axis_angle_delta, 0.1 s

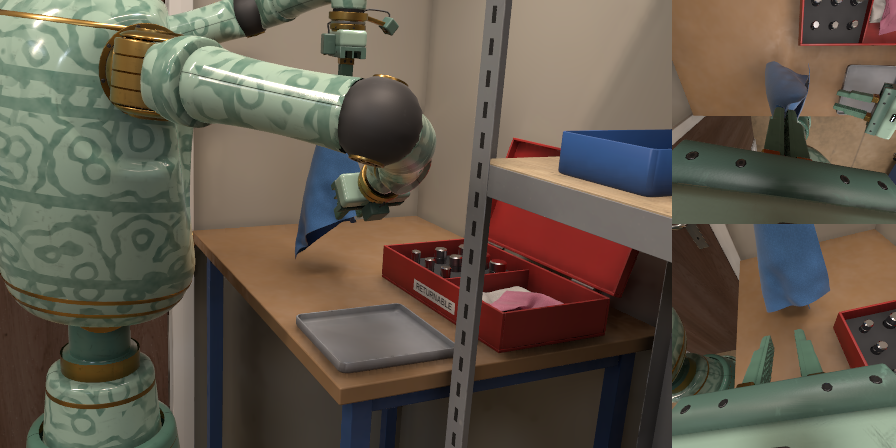R 401 -94 164, 5 84 -55, 100 -2 5, 28. L 446 50 338, 0 0 -100, -22 -98 0, 3. Base. Camera -117 -1176 449, 40 88 -25, 91 -40 5

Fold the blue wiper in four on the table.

right position: 0.8 1.1 -0.2; rotation: 0.94 0.05 -0.35 8.6
left position: 0.1 0.8 1.1; rotation: 0.00 0.01 1.00 4.5; gripper: 0.5
base: 0.0 0.0 0.0
